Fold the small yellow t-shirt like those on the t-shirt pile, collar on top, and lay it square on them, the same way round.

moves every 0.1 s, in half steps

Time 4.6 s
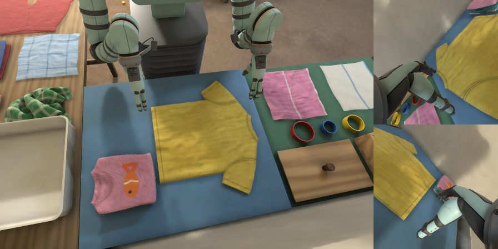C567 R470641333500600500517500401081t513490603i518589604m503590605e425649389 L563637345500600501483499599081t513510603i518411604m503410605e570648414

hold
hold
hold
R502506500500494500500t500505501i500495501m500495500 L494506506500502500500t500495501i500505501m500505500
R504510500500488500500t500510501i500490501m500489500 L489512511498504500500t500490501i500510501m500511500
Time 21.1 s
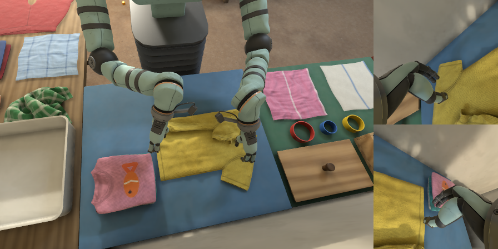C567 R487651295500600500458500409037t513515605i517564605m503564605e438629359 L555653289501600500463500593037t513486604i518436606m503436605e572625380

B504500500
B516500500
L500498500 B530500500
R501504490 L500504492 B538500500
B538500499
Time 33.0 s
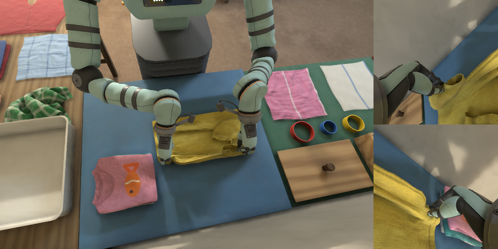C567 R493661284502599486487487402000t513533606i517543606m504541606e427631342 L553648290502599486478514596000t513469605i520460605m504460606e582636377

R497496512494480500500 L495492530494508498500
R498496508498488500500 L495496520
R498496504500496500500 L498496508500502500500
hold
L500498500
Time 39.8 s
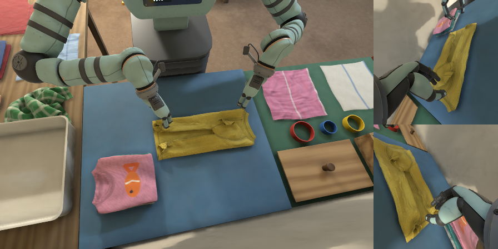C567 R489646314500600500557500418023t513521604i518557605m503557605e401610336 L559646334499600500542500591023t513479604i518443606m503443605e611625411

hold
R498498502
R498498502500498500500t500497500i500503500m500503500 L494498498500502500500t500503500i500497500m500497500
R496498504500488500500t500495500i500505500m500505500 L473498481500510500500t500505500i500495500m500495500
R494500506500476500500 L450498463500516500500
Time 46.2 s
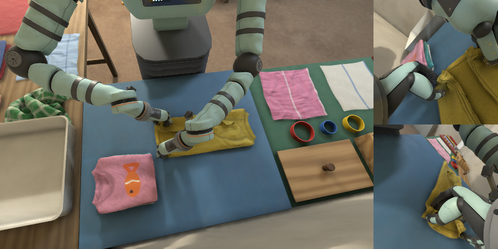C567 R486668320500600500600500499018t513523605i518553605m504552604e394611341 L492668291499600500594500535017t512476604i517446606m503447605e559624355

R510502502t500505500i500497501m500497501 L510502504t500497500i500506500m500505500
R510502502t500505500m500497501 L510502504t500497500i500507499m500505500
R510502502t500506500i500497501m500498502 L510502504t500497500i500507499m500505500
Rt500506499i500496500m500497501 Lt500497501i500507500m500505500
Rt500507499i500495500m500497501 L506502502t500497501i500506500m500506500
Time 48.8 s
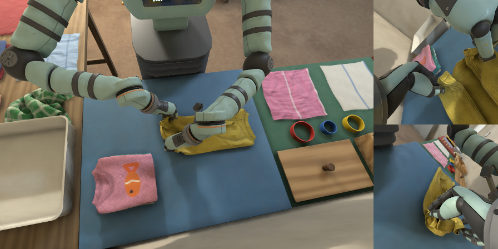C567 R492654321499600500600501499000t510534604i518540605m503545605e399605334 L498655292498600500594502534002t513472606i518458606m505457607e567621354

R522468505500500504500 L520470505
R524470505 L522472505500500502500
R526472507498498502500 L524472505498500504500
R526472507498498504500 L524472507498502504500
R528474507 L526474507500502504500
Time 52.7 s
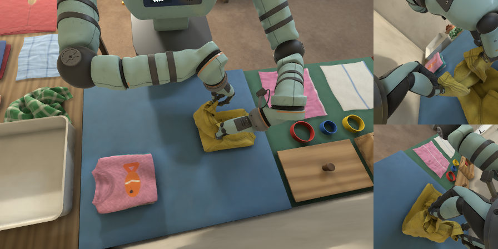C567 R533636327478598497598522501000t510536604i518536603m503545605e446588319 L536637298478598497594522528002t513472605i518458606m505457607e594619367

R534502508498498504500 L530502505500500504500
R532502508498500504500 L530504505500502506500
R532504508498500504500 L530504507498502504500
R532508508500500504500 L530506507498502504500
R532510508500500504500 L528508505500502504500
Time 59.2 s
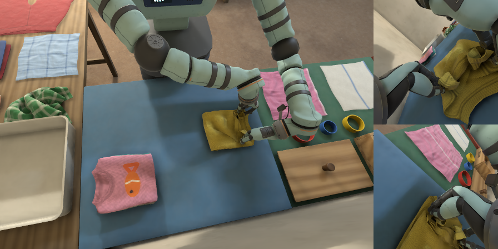C567 R562663332471596495596529502000t511537603i518537603m503546605e483594337 L563663302471596496592529524003t513472605i520458606m505456606e597627379

R500500508503500484500t502480501i500524503m500515500 L502500500503500484500t499510499i499485500m498485500
R502500506503500484500t502479502i500518502m500515500 L502500502503500484500t500513500i499482500m499485500
R504500506503500484500t500488500i499511500m500508500 L504502502503500486500i499488499m499489500
R504500506503500486500 L506500502501500486500t500504500i499494499m500495499
R504500504503500488500t500499500 L506498502501500486500m500498500
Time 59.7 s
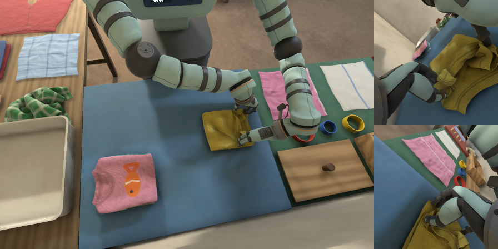C567 R564664334485599498599515502031t512517604i518560606m503562605e477597334 L565664302484599498596516525032t513483604i517439605m504438605e599625378

R506498504503500488500 L506500504503500488500
R508498504501500488500 L510500504503500488500
R510498504501500486500 L514498505503500488500
R512498505503500486500 L516498505503500488500m500501500
R514498505503502488500 L518498505501500488500i501501501
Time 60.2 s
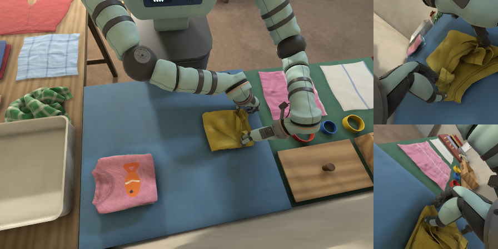C567 R568665335497600500600503503032t512517605i517561606m503562605e475600334 L569664303496600500597504525032t513483604i517438605m504438605e601623378

R516500505501502488500 L522498505501498488500
R516500505501502488500e508506508 L522498507503498488500
R516498505503502488500e510500506 L522498507503498488500
R514498505502502490500e510500506 L522498505502498490500
R514498505500502492500e510502506 L518500505501498490500
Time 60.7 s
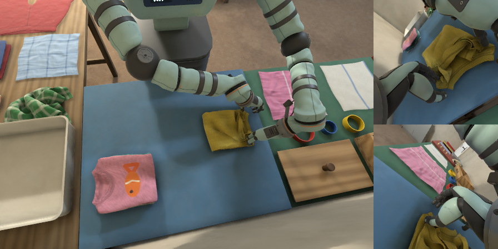C567 R573665336507600502600493501032t512517605i517561606m503562605e477601335 L576665304506600502596494526031t513483604i518439606m504439605e603620378

R512496505500502492500e508504506 L516498505500498492500
R508496504e506506506 L514498505500498494500
R506496504500500496500e504506506 L510496504
R502498504500502496500e502504504 L504496504500498496500
R498494502 L500492502500498498500
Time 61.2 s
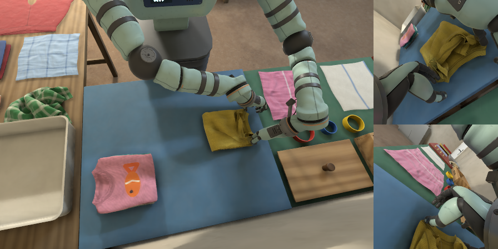C567 R576665336511599502599489499032t512517605i517561606m503562605e478602336 L579665304511599502595488528031t513483604i518439606m504439605e605619379

R496488502500502500500 L498488502
R494482502500502502500 L498482504500498502500
R492476502500502504500 L498476504500496504500e500500502
R490470499500502504500 L498472504500496506500
R488466499500502506500 L496466504498496506500
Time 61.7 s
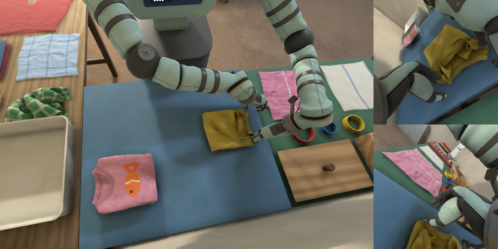C567 R575661336510600502600491497032t512517605i517561606m503562605e477598334 L579661305509600502595491531031t513483604i518439606m504439605e606619380

R486462499500502508500 L496462504498496506500
R486458499498500508500 L496460506498496508500
R482458497498500510500 L496458506498496510500
R482460497499502510500 L494458504499496510500
R488474497500502506500 L494474504500498506500
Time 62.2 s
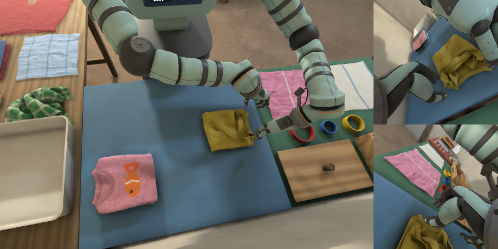C567 R571651334501600501600499496032t512517605i517561606m503562605e476590331 L578651306501600501594499534031t513483604i518439606m504439605e609616382

R494490502
L498496502
hold
R494496502
R472494499 L488496503
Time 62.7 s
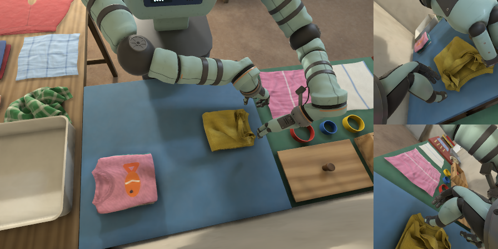C567 R570650334500600501600500496032t512517605i517561606m503562605e475589330 L578650306500600500594500535031t513483604i518439606m504439605e609615382

R448494495 L478496507500502498500
R438494495 L472498509
R438494495500498500500 L472498509500502498500
R442496495e453488478 L474498509500502496500
R444498495e455488482 L476498509500502496500
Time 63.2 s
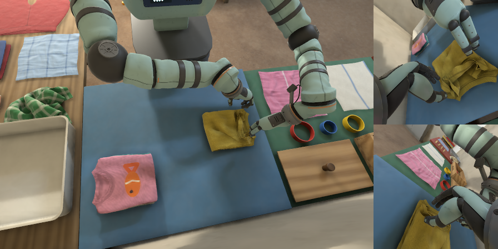C567 R554649332501600500600499496032t512517605i517561606m503562605e461586323 L571650308503600501594497533031t513483604i518439606m504439605e609616382

R448496495e455494486 L473498511500502496500
R450496495500498502500 L471500511502504496500
R454498496 L469504510502504494500
R456498494 L467506510500504494500
R460498494 L467510512500504494500
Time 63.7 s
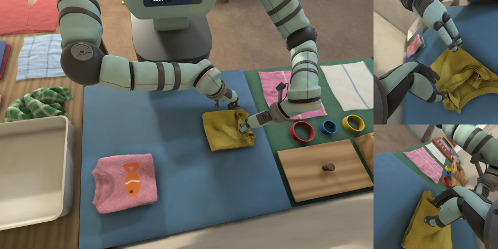C567 R542649330500600500600500497032t512517605i517561606m503562605e449585320 L564652310508600501595492530031t513483604i518439606m504439605e607617381

R462498496 L469514512502502492500
R464500496500498500500 L473516511502502494500
R464502494 L480516509500502496500
R466502494 L490516505
R470502495 L496514502
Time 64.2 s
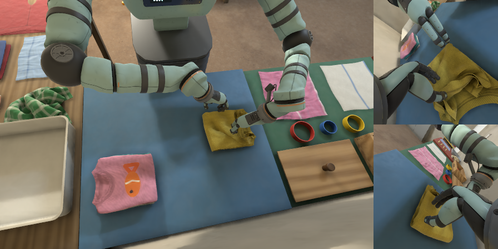C567 R532650328500600500600500498032t512517605i517561606m503562605e440585318 L559657312512599502595488528031t513483604i518439606m504439605e605620381

R472504493 L500514502
R472506495500498500500 L500514502
R474506495 L500510502
R478504495 L502508502
R488502497 L504506502
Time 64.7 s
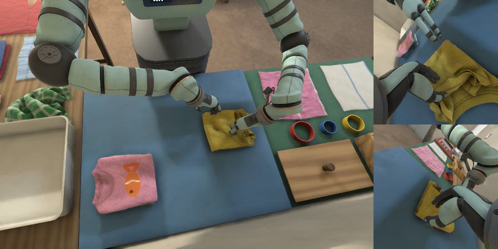C567 R526652326500600500600500499032t512517605i517561606m503562605e434586318 L560661312512599503595488528031t513483604i518439606m504439605e604622382

L508504504
R498498502 L514502505e500506504
L518500505e500506506
L522500507
L524500507
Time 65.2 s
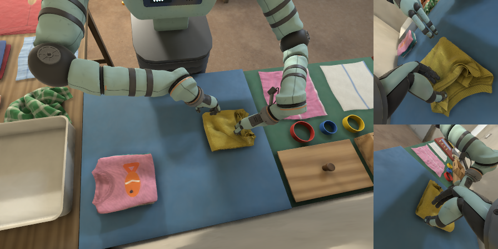C567 R526652326500600500600500499032t512517605i517561606m503562605e433586318 L565662313512599502595488528031t513483604i518439606m504439605e605622384

L522500505
L522502505
L522502505
L522500505
L524500507
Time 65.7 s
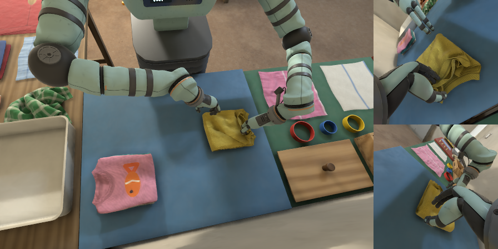C567 R526652326500600500600500499032t512517605i517561606m503562605e433586318 L571663314512599502595488528031t513483604i518439606m504439605e607622387

L524502507
L524502507
L524500505
L522500505
L518500505
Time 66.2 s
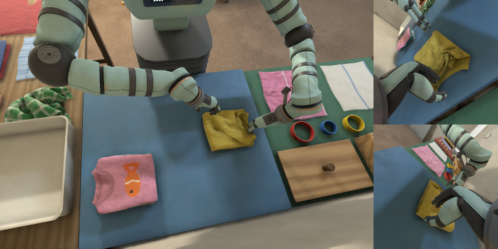C567 R526652326500600500600500499032t512517605i517561606m503562605e433586318 L578665315512599502595488528031t513483604i518439606m504439605e609621389

L512498505
L506498502
L502494500500500500500
L500486500500500502500
L498478498
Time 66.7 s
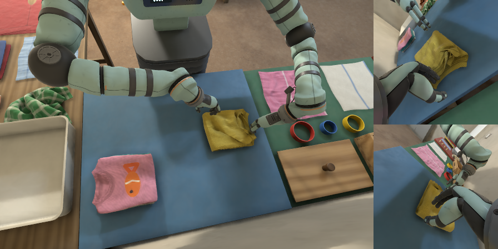C567 R526652326500600500600500499032t512517605i517561606m503562605e433586318 L580663315511599502595489528031t513483604i518439606m504439605e610620390

L496470496500498504500
L496464494498498506500
L496460492498498508500
L495456490498496508500
L493456490500496508500
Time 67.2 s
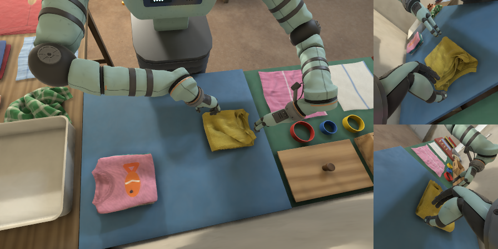C567 R526652326500600500600500499032t512517605i517561606m503562605e433586318 L579654313504600501595496531031t513483604i518439606m504439605e612616388

L492470496
hold
hold
hold
L482498509500502498500
L463496516500502496500
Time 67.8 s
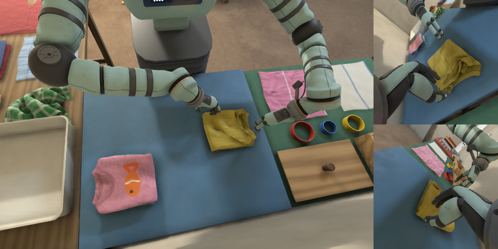C567 R526652326500600500600500499032t512517605i517561606m503562605e433586318 L577652313504600502595496531031t513483604i518439606m504439605e612615387

L457496518500502494500e492512500
L459496518500504494500
L461498518
L463498518500502498500
L465500518502504496500
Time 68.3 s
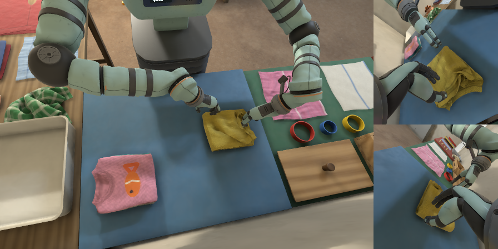C567 R526652326500600500600500499032t512517605i517561606m503562605e433586318 L566652317508600501595492529031t513483604i518439606m504439605e611617388

L465504518502504496500
L465510516500504496500
L467514516500504496500
L473514513
L482514509502502500500
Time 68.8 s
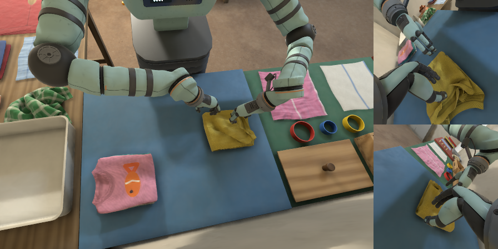C567 R526652326500600500600500499032t512517605i517561606m503562605e433586318 L558655321512599502596488525031t513483604i518439606m504439605e609619387

L492514506
L498514504
L500514502
L500514502
L500512502
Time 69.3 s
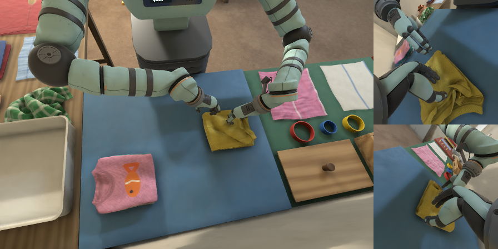C567 R526652326500600500600500499032t512517605i517561606m503562605e433586318 L557660322511599503596488524031t513483604i518439606m504439605e608622388

L500508502
L504504502
L508502502
L514502505
L518500505
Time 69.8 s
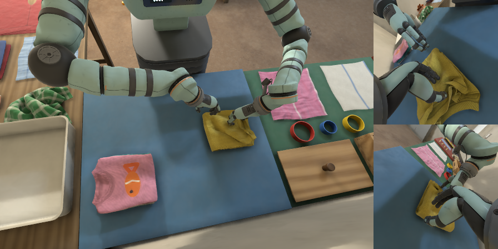C567 R526652326500600500600500499032t512517605i517561606m503562605e433586318 L560662322511599503596488524031t513483604i518439606m504439605e608622390

L522500505
L522500507e503502510
L522500507
L522500505
L524500505
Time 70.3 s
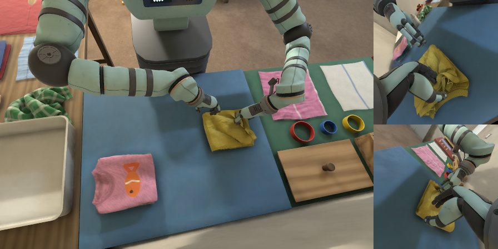C567 R526652326500600500600500499032t512517605i517561606m503562605e433586318 L566663323511599503596489525031t513483604i518439606m504439605e610622393

L524500505
L524502505
L526502507
L526500507
L524500507
